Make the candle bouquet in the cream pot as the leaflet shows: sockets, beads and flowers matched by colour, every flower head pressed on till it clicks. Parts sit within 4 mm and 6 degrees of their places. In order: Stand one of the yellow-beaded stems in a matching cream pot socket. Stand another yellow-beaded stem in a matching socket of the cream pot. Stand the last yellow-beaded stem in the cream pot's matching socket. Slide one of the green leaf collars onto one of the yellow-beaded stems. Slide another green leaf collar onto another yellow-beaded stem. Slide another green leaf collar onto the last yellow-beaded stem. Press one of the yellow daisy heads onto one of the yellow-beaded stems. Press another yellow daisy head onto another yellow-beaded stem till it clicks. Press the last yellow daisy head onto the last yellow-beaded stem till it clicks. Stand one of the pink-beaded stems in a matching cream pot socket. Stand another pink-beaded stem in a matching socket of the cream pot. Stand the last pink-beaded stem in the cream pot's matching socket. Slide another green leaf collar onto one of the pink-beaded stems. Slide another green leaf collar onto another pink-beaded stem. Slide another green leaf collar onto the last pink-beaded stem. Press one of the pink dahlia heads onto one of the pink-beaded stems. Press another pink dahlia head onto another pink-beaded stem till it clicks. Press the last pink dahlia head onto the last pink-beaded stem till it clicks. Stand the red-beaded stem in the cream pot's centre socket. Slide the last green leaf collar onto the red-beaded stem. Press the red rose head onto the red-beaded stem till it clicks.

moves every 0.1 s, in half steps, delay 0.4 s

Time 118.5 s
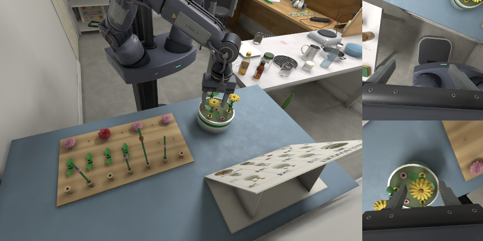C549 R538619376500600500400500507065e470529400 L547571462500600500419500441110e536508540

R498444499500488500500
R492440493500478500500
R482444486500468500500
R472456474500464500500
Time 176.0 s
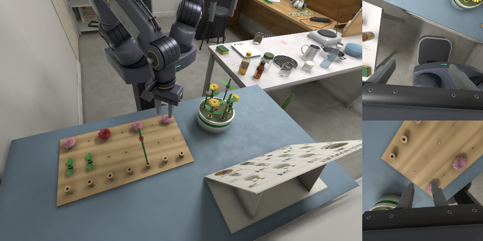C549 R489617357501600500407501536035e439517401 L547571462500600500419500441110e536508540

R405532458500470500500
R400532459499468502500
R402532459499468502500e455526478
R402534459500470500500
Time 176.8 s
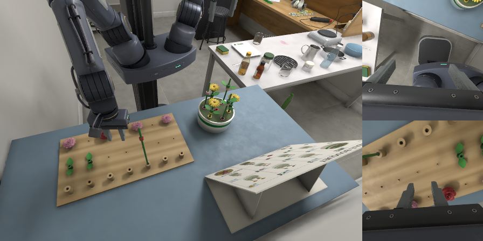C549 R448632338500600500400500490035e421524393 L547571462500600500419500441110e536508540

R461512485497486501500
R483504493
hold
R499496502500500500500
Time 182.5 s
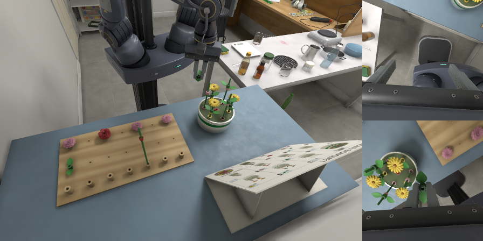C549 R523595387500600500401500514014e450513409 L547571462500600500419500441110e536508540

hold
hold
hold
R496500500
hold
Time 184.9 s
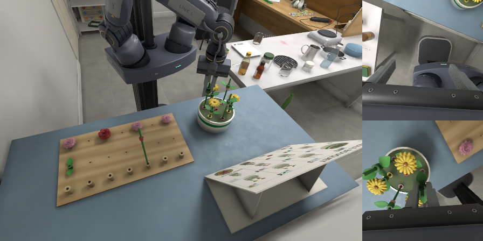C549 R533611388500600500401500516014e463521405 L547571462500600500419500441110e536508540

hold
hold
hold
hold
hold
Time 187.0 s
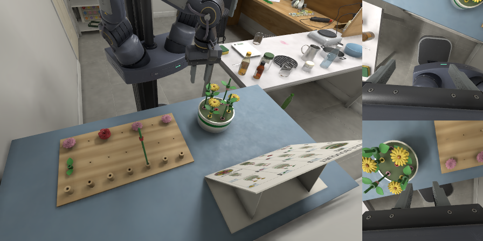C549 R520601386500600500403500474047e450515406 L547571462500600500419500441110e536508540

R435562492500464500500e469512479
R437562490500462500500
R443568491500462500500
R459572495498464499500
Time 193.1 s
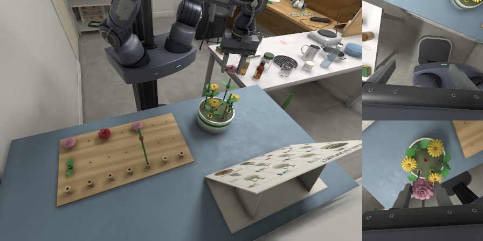C549 R551591392500600500400500506046e474524409 L547571462500600500419500441110e536508540

R518528524
R512528518
R503526508
R497522501
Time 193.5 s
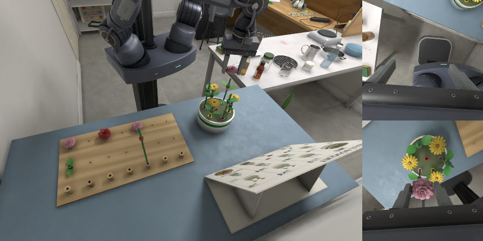C549 R552594394500600500400500506046e476525409 L547571462500600500419500441110e536508540

R496520500
R497522501
R497522501
R498520499
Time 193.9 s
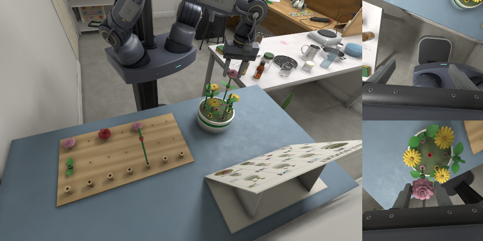C549 R555600397500600500400500506046e479527410 L547571462500600500419500441110e536508540

R496526499
R496528500
R496526500
hold
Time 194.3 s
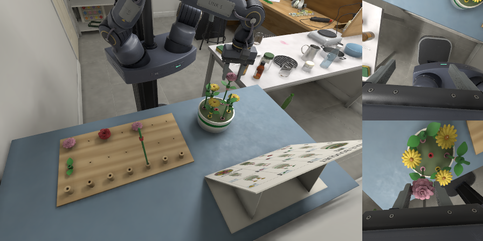C549 R555603397501600500400501506046e479527410 L547571462500600500419500441110e536508540

hold
R496514500
R496504500
R496492500
R496482500
R496482500
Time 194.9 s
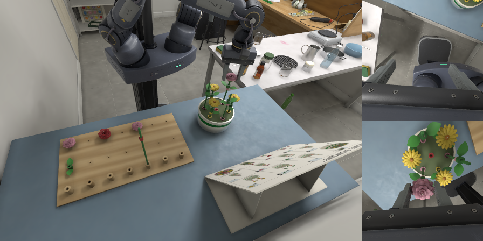C549 R555603397501600499400501506046e479527410 L547571463500600500419500441110e536508539

hold
hold
R497498501
hold
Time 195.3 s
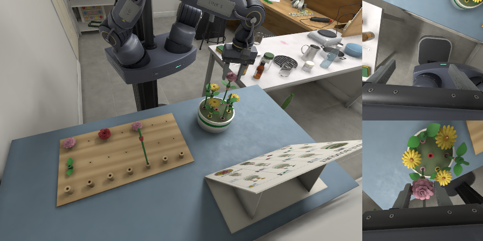C549 R555602397500600500400500506046e479527410 L547571462500600500419500441110e536508539

R497502501500500500500
R497508501500500496500
R498512499498500493500
R500508500498500493510
R502504501500500496506
R502500501500500496500
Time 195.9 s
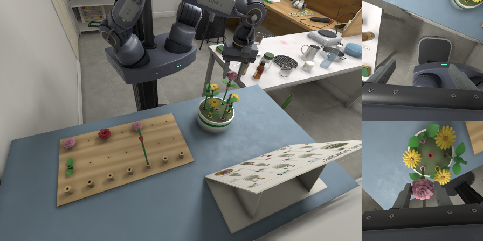C549 R555601397500600500400500506046e479527410 L547571462500600500419500441110e536508540

hold
hold
R499498502
R500498500
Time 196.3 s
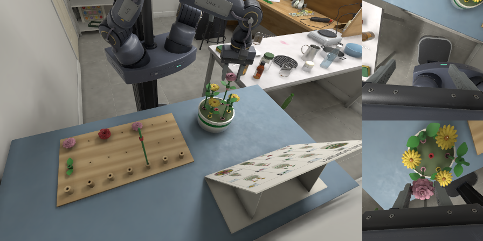C549 R555603397502600500400502506046e478526410 L547571462500600500419500441110e536508540

R502500501
R502500501500500500514
hold
hold
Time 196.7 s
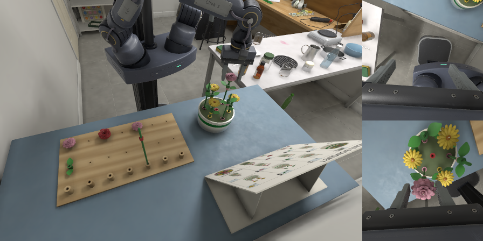C549 R555603397504600499400504506052e477526409 L547571462500600500419500441110e536508540

hold
hold
hold
R497496501
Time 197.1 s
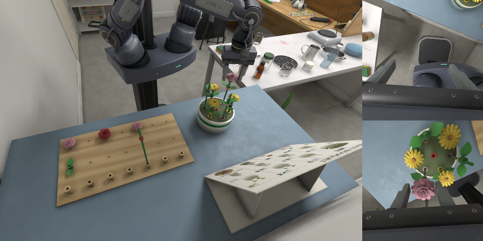C549 R556604397504600499400504506052e478527410 L547571462500600500419500441110e536508540

R497484501
R497466501
R496450500500496500500
R492440499500490500500
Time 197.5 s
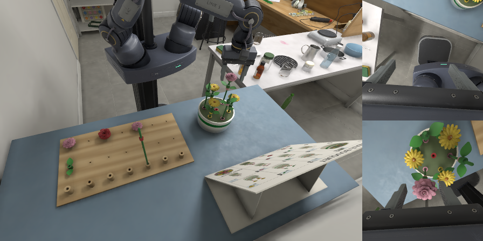C549 R556604397504600499400504506066e478527410 L547571462500600500419500441110e536508540

R474438494500480500500e474486494
R451448487499472502500e456480487
R423480478499470502500
R404514475501470503500
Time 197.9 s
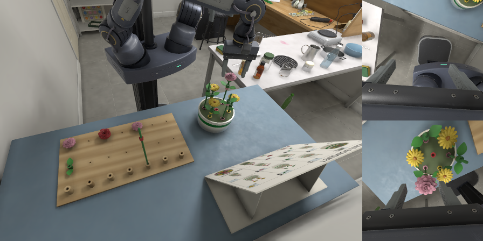C549 R556597397504600499400504505066e477525411 L547571462500600500419500441110e536508540

R397532472501470503500
R397536472500470500500
R397538472500472500500
R393540471499472502500
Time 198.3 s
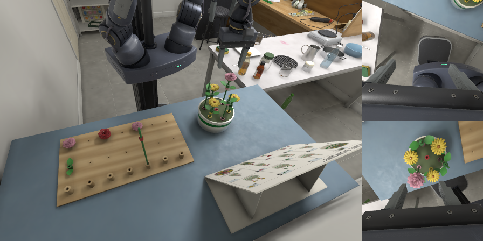C549 R547588394504600500401504487066e468520409 L547571462500600500419500441110e536508540

R395540472499472502500
R397538472499472502500
R395538472501470503500
R397538472501472503500
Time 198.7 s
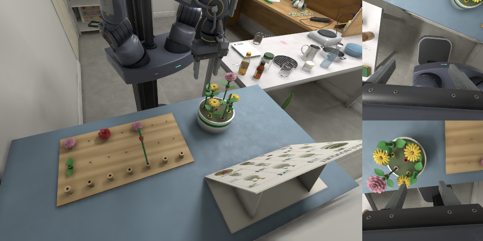C549 R525596388503600501406503466066e450515406 L547571462500600500419500441110e536508540

R395540472499472502500
R395538472497470501500
R395538472499470502500
R397542472499470502500e454504503
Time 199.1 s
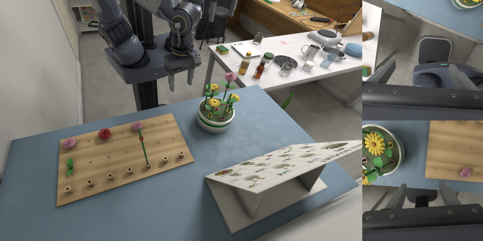C549 R503604381502600501416502446066e435513406 L547571462500600500419500441110e536508540

R407552474499470502500
R414568477499470502500
R436582483499482502500
R461584491498494499500
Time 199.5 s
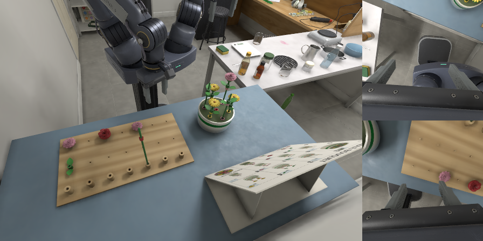C549 R480613374501600501429501429066e423512409 L547571462500600500419500441110e536508539

R478570496
R491544501
R497520501
hold
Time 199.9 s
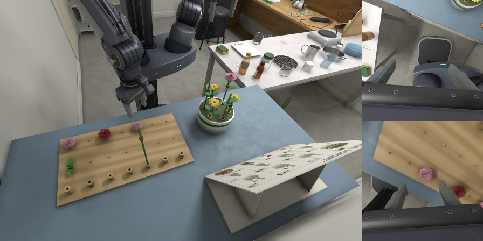C549 R463627369500600501444501417066e418515405 L547571462500600500419500441110e536508539

R499498502
hold
hold
hold
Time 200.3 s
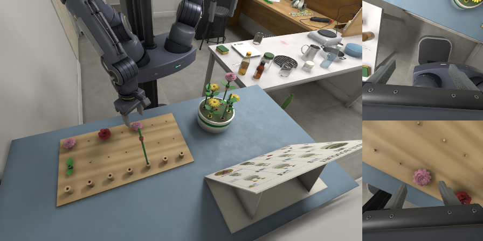C549 R460639369501600500444501417066e420520399 L547571462500600500419500441110e536508539

R501498503
hold
R501498503
hold
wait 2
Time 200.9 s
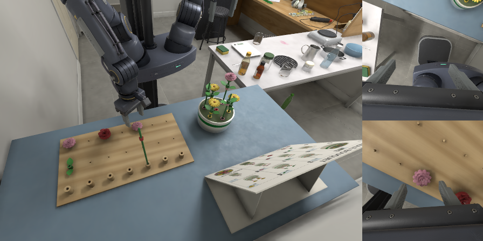C549 R460638369501600500444500417066e420519399 L547571462500600500419500441110e536508539

R499512502
R499530502
R501546503
R499552502
R499544502
R499532502500500500460
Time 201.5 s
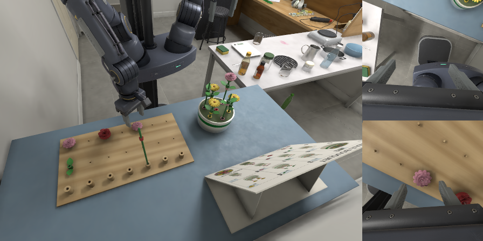C549 R460639369500600500444500417066e420520398 L547571462500600500419500441110e536508539

R499516502500500500460
R499508502500500500460
hold
R499498502500500500460
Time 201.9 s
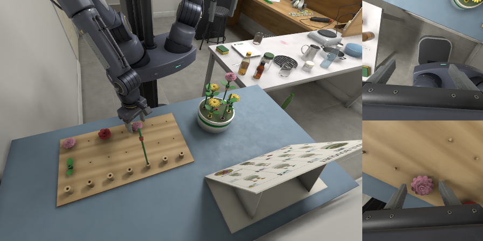C549 R461650369500600500444500417066e424525391 L547571462500600500419500441110e536508539

R499498502500500500460
R499498502500500500490
R500498500500500500490
R500498500498500499490
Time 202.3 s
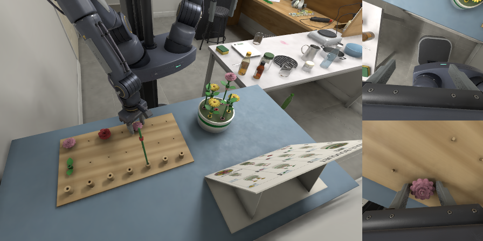C549 R461652369500600500444501417047e425527390 L547571462500600500419500441110e536508540

hold
hold
hold
R499484502
R501464503
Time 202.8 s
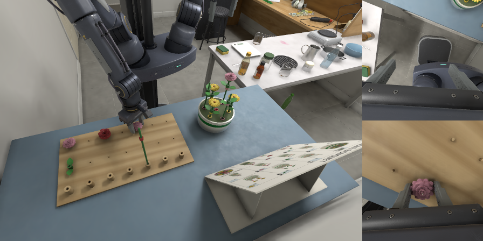C549 R461652369500600500444500417046e425527390 L547571462500600500419500441110e536508540

R516440502
R536422501
R562424501
R584436501
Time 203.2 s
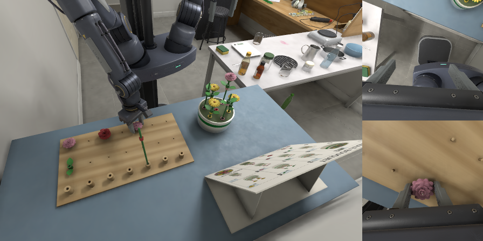C549 R461651368501600500444500417046e425526391 L547571462500600500419500441110e536508539

R597444499
R599448500
R601446501500500500500e544508487
R597446499
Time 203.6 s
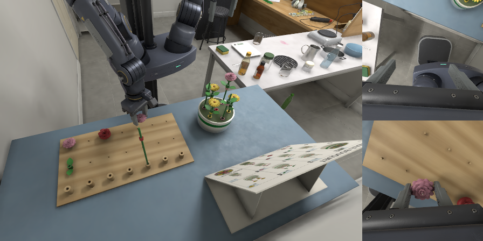C549 R468637369501600500444500417046e424520397 L547571462500600500419500441110e536508539

R597448499
R599448500
R601446501
R597446499
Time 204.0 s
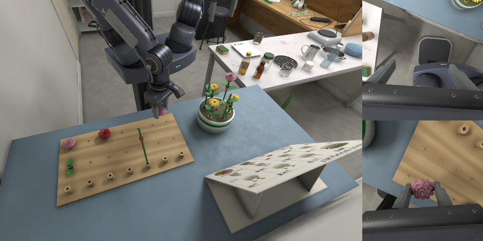C549 R490625368500600500444500417046e433520396 L547571462500600500419500441110e536508539

R599446500
R597448499
R600446498
R597446499
